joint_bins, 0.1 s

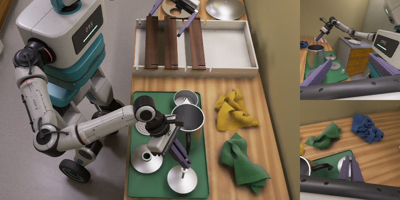R joints 82 45 -65 86 -120 82 39, 665 -289 178, 58 -3 -81, -4 -100 0, 7. L joints 35 57 -10 101 -38 88 -37, 382 187 289, -14 -97 -18, -94 7 34, 128. Torso joints 352. Camera 744 -749 1146, -24 53 -81, 91 42 0

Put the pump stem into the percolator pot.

136 126 131 121 134 134 117 1 128 128 128 128 128 128 128 255 128
